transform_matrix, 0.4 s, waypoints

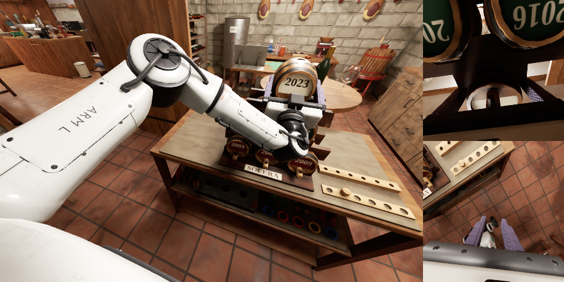R 319 -390 270, 0 0 -100, -64 -77 0, 42. L 675 -60 390, 97 -1 24, 1 100 0, 123. Base. Head 20 42. Camera 149 29 555, 70 25 -67, 34 -94 0
right matrix: 0.766 -0.643 0.000 0.319 -0.643 -0.766 -0.003 -0.390 0.002 0.002 -1.000 0.270; gripper: 0.042
left matrix: 0.237 0.011 0.972 0.675 -0.004 1.000 -0.011 -0.060 -0.972 -0.001 0.237 0.390; gripper: 0.123
base: 0.000 0.000 0.000
head: 0.349 0.734

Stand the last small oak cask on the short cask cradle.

right gripper: 0.038
left matrix: 0.238 0.011 0.971 0.675 -0.004 1.000 -0.011 -0.060 -0.971 -0.001 0.238 0.389; gripper: 0.128
